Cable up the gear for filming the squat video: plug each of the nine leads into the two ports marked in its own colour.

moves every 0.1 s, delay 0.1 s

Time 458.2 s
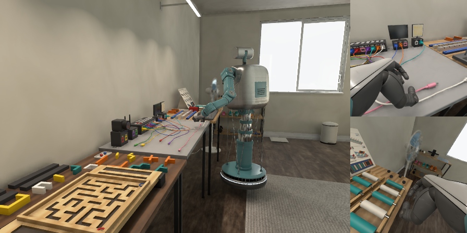C510 R653564964459591511526500597009t518530606i518564608m506543574e726558911 L554600728516578561596501473013t518473607i517433608m506456574e617545737

hold
hold
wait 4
L501502503
L502504507
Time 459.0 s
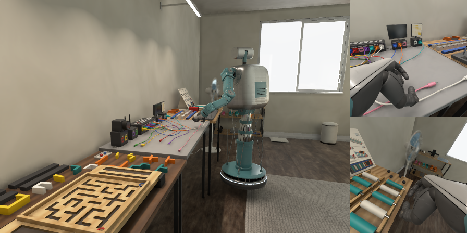C510 R653564964459591511526500597009t518530606i518564608m506543574e726558911 L554601728516578560596501473013t518473607i517433608m506456574e618546737

L504508514
L505510519
L506512523501500499500
L506513524
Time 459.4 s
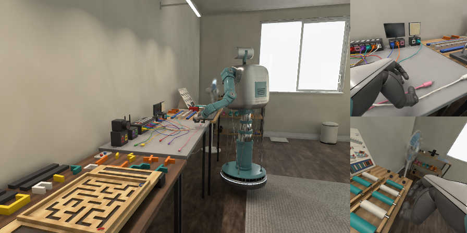C510 R654564964459591511526500597009t518530606i518564608m506543574e726558911 L556605736517578561596500473013t518473607i517433608m506456574e623550741

L506513521
L505512518
L504511512500499500500
L502509507
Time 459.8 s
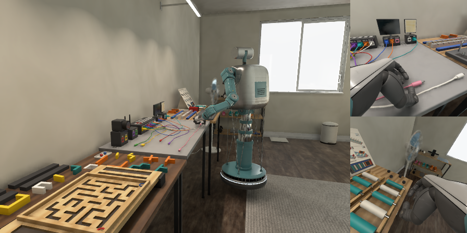C510 R654564964459591511526500597009t518530606i518564608m506543574e726558911 L558609743517577561596500473013t518473607i517433608m506456574e628554745

L501507504500500500500
L500504502
hold
hold
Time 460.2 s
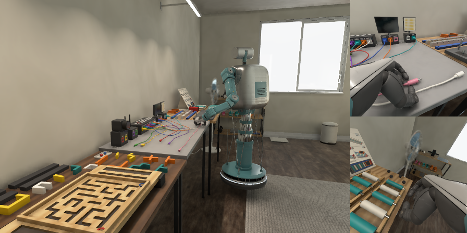C510 R654564964459591511526500597009t518530606i518564608m506543574e726558911 L559611744517578561597500474013t518473606i518433608m506456574e628555746

Lt500495500i500505500
hold
Li501505500
Li501505500
